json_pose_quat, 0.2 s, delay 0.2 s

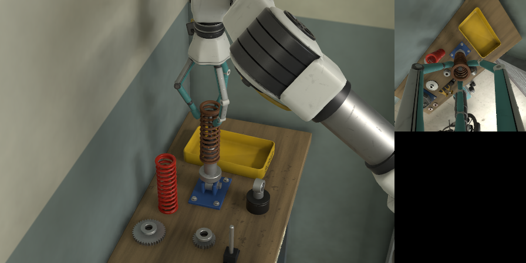R 596 -384 226, 0 0 -100, -90 -44 0, 39, tips 0 -25 198, 23 13 199, -22 13 199. Base. Camera 59 599 1068, 39 -68 -62, -87 -49 -1
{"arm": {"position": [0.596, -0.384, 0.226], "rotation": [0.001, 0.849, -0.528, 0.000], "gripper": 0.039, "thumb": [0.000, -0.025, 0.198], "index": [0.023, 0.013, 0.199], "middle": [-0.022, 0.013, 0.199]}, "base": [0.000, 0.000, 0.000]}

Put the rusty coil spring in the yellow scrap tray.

{"arm": {"position": [0.597, -0.388, 0.337], "gripper": 0.024, "thumb": [0.000, 0.000, 0.189], "index": [-0.012, -0.005, 0.185], "middle": [0.011, -0.007, 0.185]}}
